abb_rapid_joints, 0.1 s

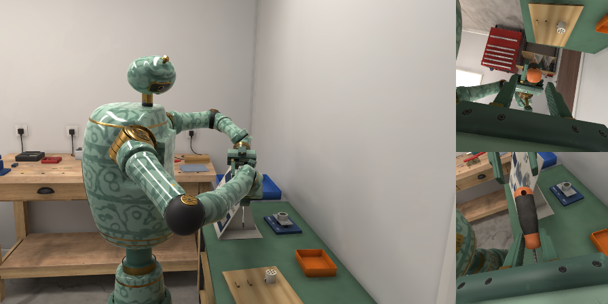R joints 61 54 -68 120 117 -56 157, 381 -66 255, 0 82 -58, 100 0 0, 27. L joints 96 53 -102 122 136 -34 140, 378 40 312, -1 -87 -50, 100 -1 -1, 51. Torso joints 429. Base. Camera 305 -1270 686, 1 98 -21, 100 -1 4
T_ROB_R: MoveAbsJ [61.0,53.7,-67.8,120.5,117.3,-56.3,156.6], vmax, fine, tool0;
T_ROB_R: g_MoveTo 26.9;
T_ROB_L: MoveAbsJ [95.9,53.3,-101.9,122.1,136.4,-33.6,139.9], vmax, fine, tool0;
T_ROB_L: g_MoveTo 50.6;
Set_torso [429.3];
Set_base [0.0,0.0,0.0];

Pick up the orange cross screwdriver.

T_ROB_R: MoveAbsJ [61.0,53.8,-67.8,120.4,117.4,-56.3,156.5], vmax, fine, tool0;
T_ROB_R: g_MoveTo 0.0;
T_ROB_L: MoveAbsJ [94.3,50.1,-102.2,120.6,134.4,-31.2,139.4], vmax, fine, tool0;
T_ROB_L: g_MoveTo 43.7;
